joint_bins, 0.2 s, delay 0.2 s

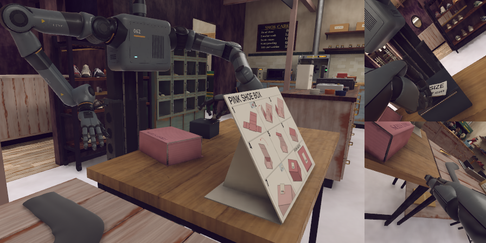R joints 6 97 -102 133 -50 -61 143, 188 -315 824, 1 0 -100, 96 -28 1, 28, tips 58 103 74, 33 142 97, 6 153 101, -22 144 97. L joints 55 59 -74 95 127 -99 -119, 376 208 911, -33 -11 -94, 89 30 -35, 6, tips 16 -38 123, 24 -46 119, 6 -73 125, -19 -121 116. Torso joints 737. Base. Camera 1129 -695 1119, -72 66 -20, 67 74 1

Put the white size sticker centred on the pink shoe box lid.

128 128 128 128 128 128 128 75 128 128 128 128 128 128 128 128 128 128 128 128 129 141 131 152 125 138 138 0 128 128 128 128 128 128 128 128 128 128 128 128 128 128 128 128
